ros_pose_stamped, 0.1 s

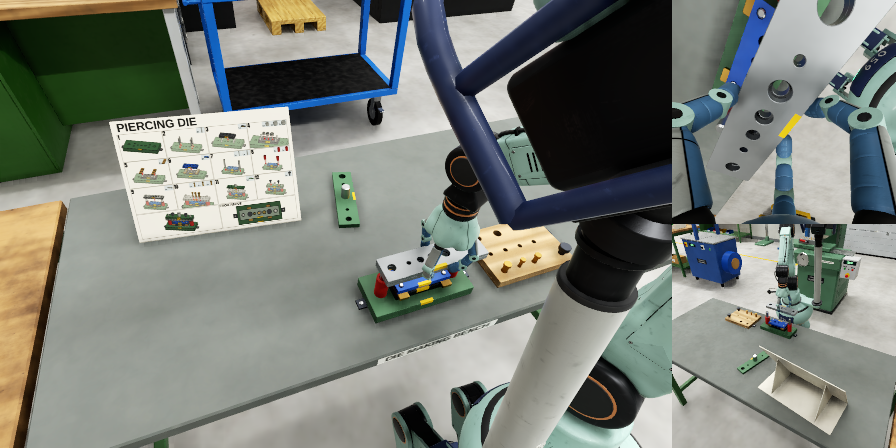R 240 95 169, 1 0 -100, -100 -1 -1, 58, tips 0 -52 146, 22 16 145, -27 16 145. Base. Camera -116 460 759, 64 -25 -73, -34 -94 3
pose: {position: {x: 0.2403, y: 0.0952, z: 0.1685}, orientation: {x: -0.709, y: 0.705, z: 0.000, w: 0.003}}
gripper: {position: 0.0575}
thumb: {thumb_x: 0.0000, thumb_y: -0.0519, thumb_z: 0.1463}
index: {index_x: 0.0224, index_y: 0.0158, index_z: 0.1449}
middle: {middle_x: -0.0268, middle_y: 0.0155, middle_z: 0.1453}
base: {forward: 0.0000, left: 0.0000, turn_left: 0.000}

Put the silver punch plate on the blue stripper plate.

pose: {position: {x: 0.2400, y: 0.0946, z: 0.1649}, orientation: {x: -0.709, y: 0.705, z: -0.001, w: 0.005}}
gripper: {position: 0.0421}
thumb: {thumb_x: 0.0000, thumb_y: -0.0232, thumb_z: 0.1413}
index: {index_x: 0.0166, index_y: -0.0047, index_z: 0.1380}
middle: {middle_x: -0.0234, middle_y: -0.0014, middle_z: 0.1410}
